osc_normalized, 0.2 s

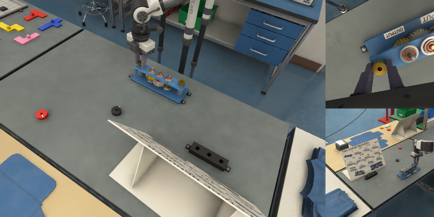R 529 121 81, 0 -1 -100, 18 98 -1, 27. Base. Camera 1102 515 662, -56 -26 -79, -51 86 9

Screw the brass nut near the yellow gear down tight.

[0.000, 0.000, 0.000, 0.002, -0.002, -0.511, 0.24, 0.000, 0.000, 0.000]
